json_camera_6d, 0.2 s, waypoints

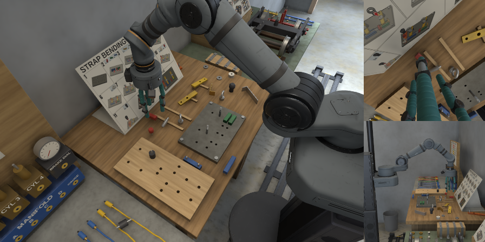R -112 -49 887, 2 63 77, 54 -66 52, 57. Base. Camera 741, -2 -63 -77
{"arm": {"position": [-0.112, -0.049, 0.887], "rotation": [-0.843, -0.403, 0.356, 0.537, -0.662, 0.523], "gripper": 0.057}, "base": [0.000, 0.000, 0.000]}

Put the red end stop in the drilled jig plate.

{"arm": {"position": [-0.128, -0.036, 0.906], "rotation": [-0.859, -0.383, 0.341, 0.512, -0.668, 0.540], "gripper": 0.057}, "base": [0.000, 0.000, 0.000]}
